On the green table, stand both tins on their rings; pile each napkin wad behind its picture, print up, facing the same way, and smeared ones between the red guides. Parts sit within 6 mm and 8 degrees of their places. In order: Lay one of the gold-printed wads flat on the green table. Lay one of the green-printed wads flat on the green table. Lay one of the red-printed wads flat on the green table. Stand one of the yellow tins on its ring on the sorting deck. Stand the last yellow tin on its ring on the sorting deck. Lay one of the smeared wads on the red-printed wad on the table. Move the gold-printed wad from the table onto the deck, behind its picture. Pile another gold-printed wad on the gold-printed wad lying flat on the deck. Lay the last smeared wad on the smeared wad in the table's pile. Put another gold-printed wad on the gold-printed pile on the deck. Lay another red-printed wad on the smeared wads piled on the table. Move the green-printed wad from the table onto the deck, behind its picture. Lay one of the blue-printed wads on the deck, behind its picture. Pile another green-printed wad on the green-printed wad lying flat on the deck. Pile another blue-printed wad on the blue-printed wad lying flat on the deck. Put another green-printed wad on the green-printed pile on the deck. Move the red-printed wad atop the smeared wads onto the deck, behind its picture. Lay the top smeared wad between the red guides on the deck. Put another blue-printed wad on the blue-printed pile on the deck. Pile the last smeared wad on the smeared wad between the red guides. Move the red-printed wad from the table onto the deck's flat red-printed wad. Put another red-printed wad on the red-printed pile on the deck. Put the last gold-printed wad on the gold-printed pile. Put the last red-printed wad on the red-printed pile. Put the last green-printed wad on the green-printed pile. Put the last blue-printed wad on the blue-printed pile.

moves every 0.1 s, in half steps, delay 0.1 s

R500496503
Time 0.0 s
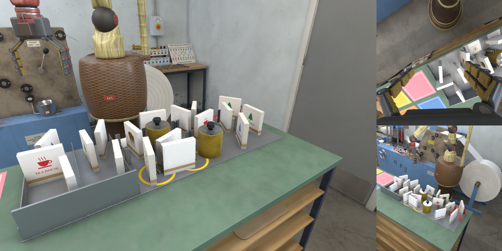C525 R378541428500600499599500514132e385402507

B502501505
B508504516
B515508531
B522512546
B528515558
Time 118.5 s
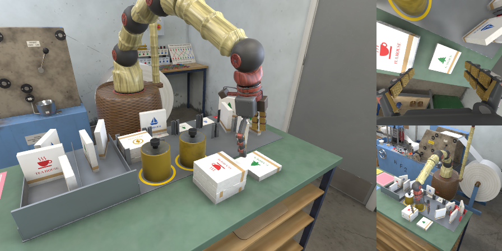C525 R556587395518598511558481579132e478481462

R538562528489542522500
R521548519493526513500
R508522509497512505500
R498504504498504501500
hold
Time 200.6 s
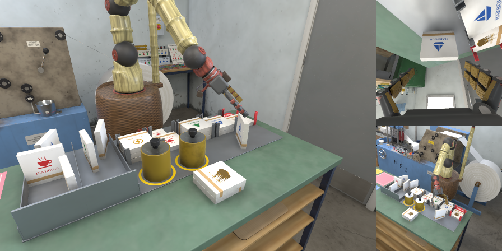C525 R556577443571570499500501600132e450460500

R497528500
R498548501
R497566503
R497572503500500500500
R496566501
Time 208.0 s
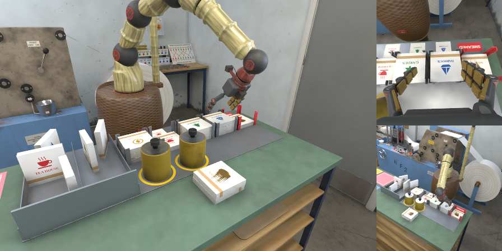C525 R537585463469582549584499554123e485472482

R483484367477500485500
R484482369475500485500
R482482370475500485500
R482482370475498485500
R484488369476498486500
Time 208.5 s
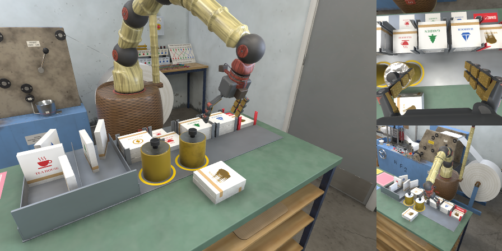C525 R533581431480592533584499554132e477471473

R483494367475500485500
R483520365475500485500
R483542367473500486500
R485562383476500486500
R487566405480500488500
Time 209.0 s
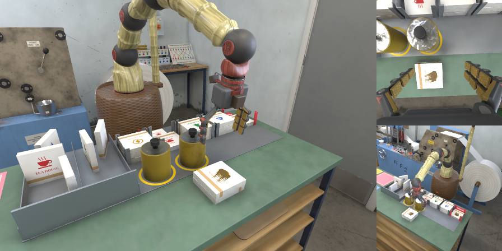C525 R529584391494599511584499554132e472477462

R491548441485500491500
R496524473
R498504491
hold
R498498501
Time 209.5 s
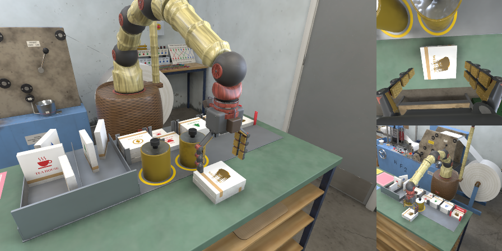C525 R527595376500600501584499554132e471484456

hold
hold
hold
hold
R498496504
hold
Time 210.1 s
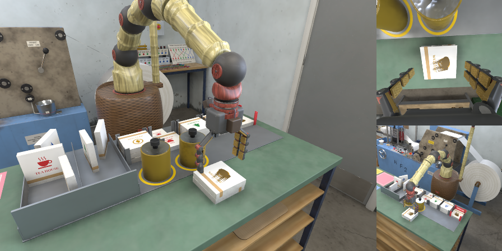C525 R527595376500600500584499554132e471484456

hold
hold
R497500500499498498500
R496506498
R496520501
R496536501
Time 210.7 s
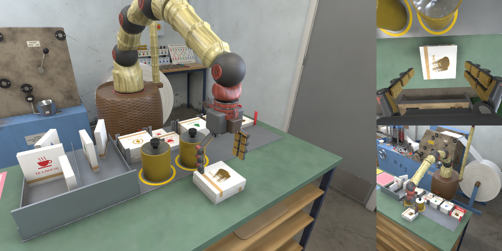C525 R528596376501600500584499555132e471484456

R498544501
R498542501497500500460
R497528503497500500460
R496510501499500498460
hold
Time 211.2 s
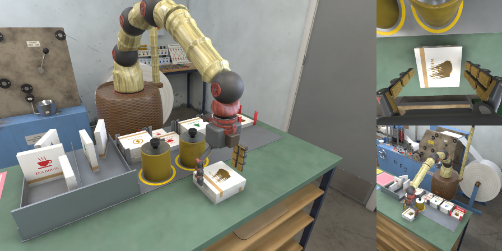C525 R528606376501600499584500555132e472489454

hold
R498496501500500500460
R498496501500500500460
R498498501500500500490
R497498503500500500490
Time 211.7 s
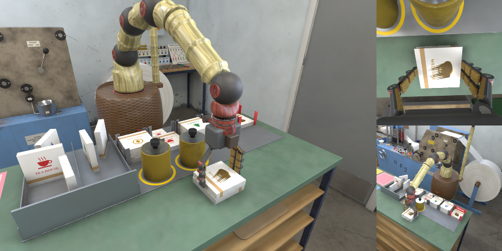C525 R527607376501600499584500555112e472490454

R497500503500500500490
R496500501500500500490
R496500501500500500490
R496498501500500500490
R496492501
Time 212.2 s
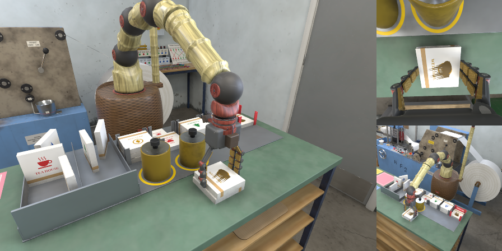C525 R528607376501600499584500555107e472490454

R497478503
R498444504500502500490
R502410512500504500490
R508390535500512500490
R516390561500522500500
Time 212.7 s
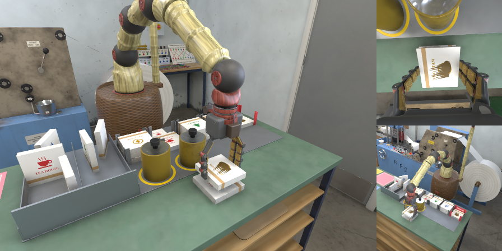C525 R528596377501600499584500554104e471483457

R527416594501536502500
R539452621503546500500
R542482631503550500500
R540492629503548500500
R538496626502548499500
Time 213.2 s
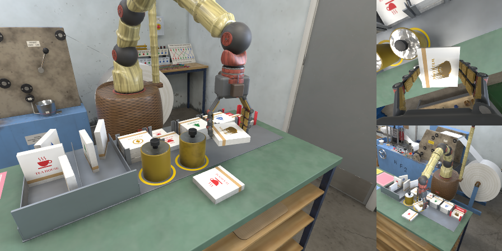C525 R536579403501600498598500521103e470465475

R538494626502548499500
R539494628502548499500
R539494628502548499500
R539494628504548499500
R538494626504548499500
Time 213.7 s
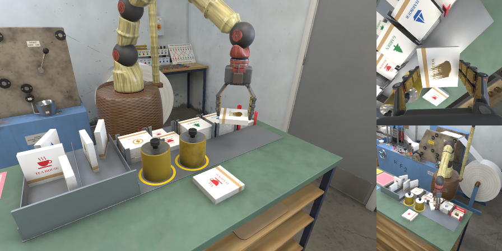C525 R547578438501600498597499476103e473457493

R540494625502548499500
R539496628502548499500
R540502629502550499500
R538514629502550499500
R534538614502544499500
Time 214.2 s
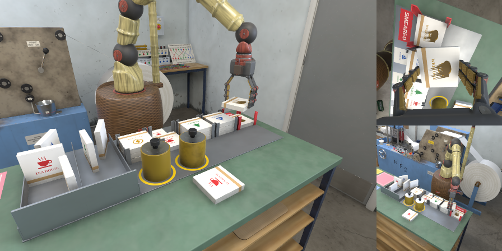C525 R559578473501600499576499435103e476453508

R527556591503534497500
R517548556503522497500
R507526525503512497500
R499506508
hold
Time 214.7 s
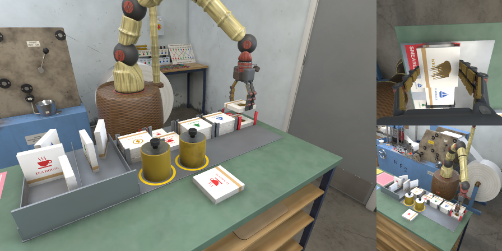C525 R566589493501600500555499416103e483458516

hold
hold
R503500500498500501500
R503504500
R500514500
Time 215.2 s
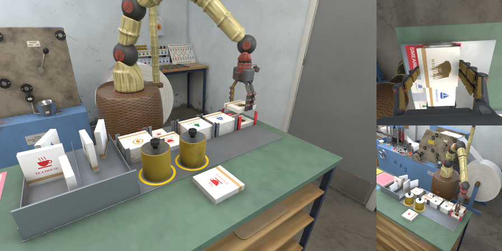C525 R566590494501600500554499416103e483458516

R497526500500500500500
R496540498
R497550500
R496546501
R496534501500500500529
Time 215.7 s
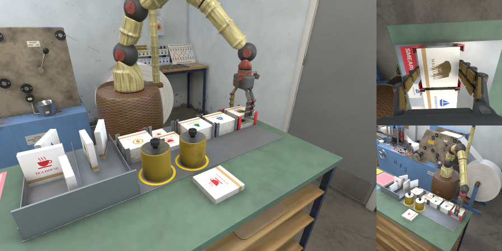C525 R566598493500600500554500416103e488463514

R496518501
R497506500
Re500512500
hold
hold
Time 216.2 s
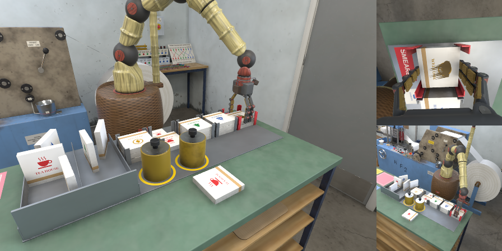C525 R566605493500600500554500416105e490466514

hold
hold
hold
hold
R497488503
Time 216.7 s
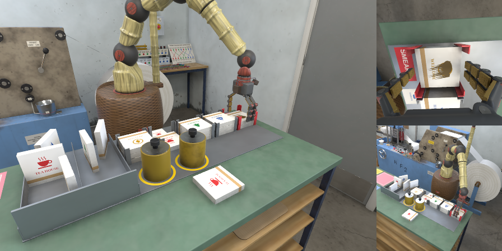C525 R566605493500600500554500416132e490466514

R497474500
R494448492499496498500
R489430480500490500500
R480438450500480500500
R470460419500470500500
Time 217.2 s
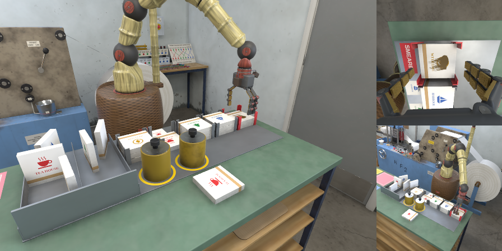C525 R565594490500600500559499419132e485461514

R464476392501460502500
R459482379501454502500
R456484376500452500500
R454482380497452500500
R456480382497454500500
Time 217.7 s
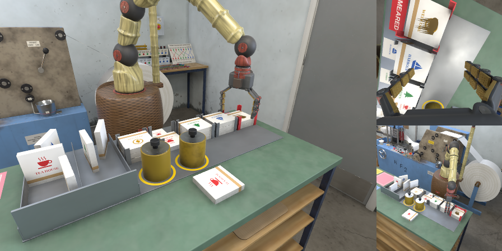C525 R555589459501600501586500449132e479459502

R457480380498454501500
R457482380498454501500
R457484380498454501500
R457482380498454501500
R457482380497452500500
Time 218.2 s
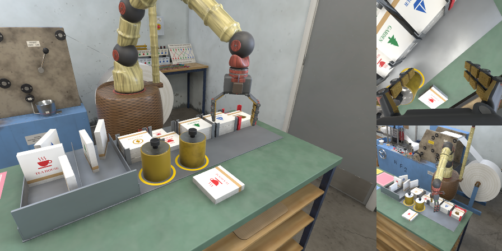C525 R544585426500600500600500491132e474462487

R457486380497452500500
R454496380498454501500
R456520376498454501500
R456546376499454498500
R460564393499458498500
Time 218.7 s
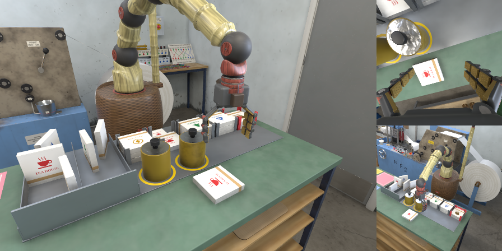C525 R533586393500600500593500536132e472471469

R468564416497468500500
R481546451496480501500
R491520479496490498500
R495502497
R496496501497500500500
